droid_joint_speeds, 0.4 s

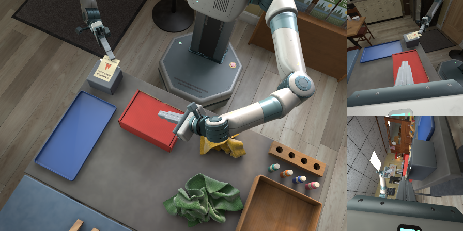R joints 14 85 -51 118 38 32 -66, 513 -313 82, 62 79 -1, -1 0 -100, 0. L joints 91 31 -84 73 -47 68 -62, 704 30 202, -10 -78 -62, -99 12 0, 0. Torso joints 560. Base. Camera 1059 190 1224, -34 -11 -93, -42 91 5

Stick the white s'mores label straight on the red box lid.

[0.18, 0.01, 0.17, 0.27, 0.12, -0.42, 0.14, 1.00, 0.00, 0.00, 0.00, 0.00, 0.00, 0.00, 0.00, 1.00, 0.000, 0.000, 0.000, 0.000]
